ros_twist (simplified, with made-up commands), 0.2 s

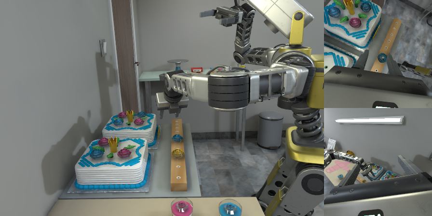R 353 -71 1360, 57 82 -9, 80 -53 27, 110. L 468 163 1008, 35 -52 -78, -83 -55 -1, 52. Base. Camera 114 1044 1344, 38 -87 -31, -92 -38 -5

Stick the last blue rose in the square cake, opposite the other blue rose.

right_twist: {linear: {x: 0.000, y: 0.000, z: 0.000}, angular: {x: 0.00, y: 0.00, z: 0.00}}
right_gripper: {position: 0.110}
left_twist: {linear: {x: -0.075, y: -0.117, z: -0.145}, angular: {x: -0.03, y: -0.05, z: -0.26}}
left_gripper: {position: 0.052}
cmd_vel: {linear: {x: 0.000, y: 0.000}, angular: {z: 0.00}}
